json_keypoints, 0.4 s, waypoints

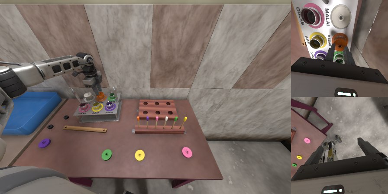R 271 -400 1053, 0 0 -100, -34 -94 0, 110. L 500 451 940, 0 0 -100, 99 14 0, 27. Base. Camera 120 23 1342, 70 21 -68, 28 -96 0
{"right": {"points": [270.4, -400.3, 1172.7, 292.9, -339.0, 1052.9, 248.4, -461.2, 1052.5]}, "left": {"points": [500.1, 450.4, 1060.2, 523.8, 454.0, 940.2, 476.9, 447.2, 940.1]}, "base": [0.0, 0.0, 0.000]}

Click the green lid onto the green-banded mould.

{"right": {"points": [270.1, -400.5, 1172.7, 292.7, -339.1, 1052.9, 248.2, -461.3, 1052.5]}, "left": {"points": [446.8, 412.8, 1072.2, 470.6, 416.4, 952.3, 423.7, 409.6, 952.2]}}
